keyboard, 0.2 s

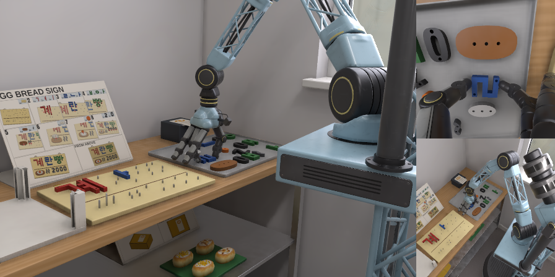R 10 463 1553, -1 100 0, -74 0 -67, 57, tips 0 -42 176, 30 120 161, 0 38 178, -30 119 162. Camera 490, 1 25 97, 100 -3 0

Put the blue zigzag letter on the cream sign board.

> r2 x15 index 0 -4 3 middle 0 -1 0 ring 0 -4 3
